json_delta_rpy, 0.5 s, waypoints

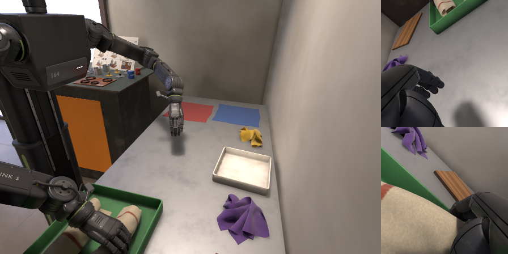R 499 -357 842, 22 -1 -97, 97 1 22, 39, tips 11 8 104, 18 62 105, 9 58 111, -10 64 102, -21 69 91. L 467 167 912, -1 5 -100, -35 94 5, 81, tips 13 11 103, 18 -89 104, 4 -90 105, -11 -91 102, -24 -88 86. Base. Camera 755 -643 1383, -22 85 -48, 97 26 3

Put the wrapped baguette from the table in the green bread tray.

{"right": {"position": {"x": -24.7, "y": -0.9, "z": -15.0}, "rotation": {"roll": 0.1, "pitch": -2.1, "yaw": -0.6}, "grip": 0.30, "thumb": {"thumb_x": 3.5, "thumb_y": 32.1, "thumb_z": -6.7}, "index": {"index_x": -1.1, "index_y": -0.8, "index_z": -0.7}, "middle": {"middle_x": -4.8, "middle_y": -25.9, "middle_z": -10.2}, "ring": {"ring_x": -0.1, "ring_y": -3.2, "ring_z": -1.0}, "little": {"little_x": -2.3, "little_y": -1.4, "little_z": 0.4}}, "left": {"position": {"x": -0.1, "y": 0.2, "z": 0.1}, "thumb": {"thumb_x": 0.1, "thumb_y": 0.1, "thumb_z": -0.3}, "index": {"index_x": -0.1, "index_y": -0.9, "index_z": 0.1}, "middle": {"middle_x": 0.0, "middle_y": 0.2, "middle_z": 0.0}, "ring": {"ring_x": 0.0, "ring_y": 0.2, "ring_z": 0.1}, "little": {"little_x": 0.0, "little_y": -0.3, "little_z": 0.3}}, "base": {"forward": 0.0, "left": -0.1, "turn_left": 0.0}}
